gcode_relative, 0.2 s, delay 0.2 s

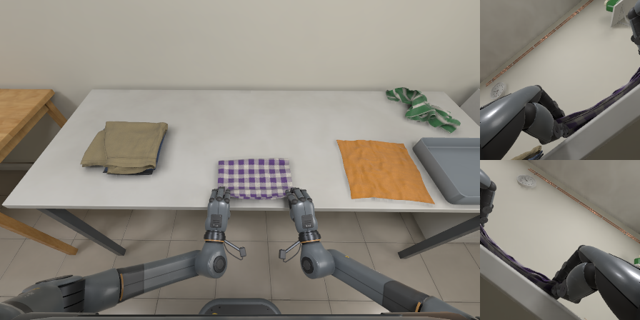R 479 -173 827, 91 12 -41, 40 6 91, 0, tips 16 35 125, 24 51 125, 6 52 127, -13 48 121. L 482 49 827, 91 -5 -40, -40 4 -92, 0, tips 17 -36 124, 24 -52 125, 6 -53 126, -13 -48 121. Base. Head 0 52. Camera 125 0 1464, 62 0 -78, 0 -100 0

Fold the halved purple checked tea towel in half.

T1 G91 G1 X1.0 Y0.0 Z2.6 A0.0 B0.0 C0.0 S4.4
T1 M100 (thumb) 0.1 -4.1 -0.4
T1 M100 (index) 0.3 4.8 -0.6
T1 M100 (middle) 0.0 3.9 -0.8
T1 M100 (ring) -0.1 2.3 -0.1
T2 G91 G1 X0.9 Y-0.2 Z3.4 A0.0 B0.0 C-0.5 S8.7
T2 M100 (thumb) 0.1 4.1 0.6
T2 M100 (index) 0.3 -1.9 -0.9
T2 M100 (middle) 0.0 -3.2 -0.5
T2 M100 (ring) 0.6 -2.8 -0.2
